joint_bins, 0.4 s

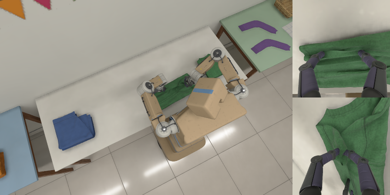R joints 100 9 -123 120 -65 -26 34, 359 -149 59, 34 -1 -94, -90 28 -32, 0, tips 0 -10 144, 0 6 143. L joints 96 1 -126 85 -54 8 -95, 387 107 21, 0 0 -100, 0 -100 0, 90, tips 0 54 146, 0 -53 147. Torso joints 498. Base. Camera -81 423 1512, 30 -12 -94, -43 -90 -2

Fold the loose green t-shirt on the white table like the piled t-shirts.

128 135 127 125 139 138 71 0 128 128 128 128 128 128 128 128 128 130 128 127 129 181 128 128 128 128 128 128 128 128 128 128
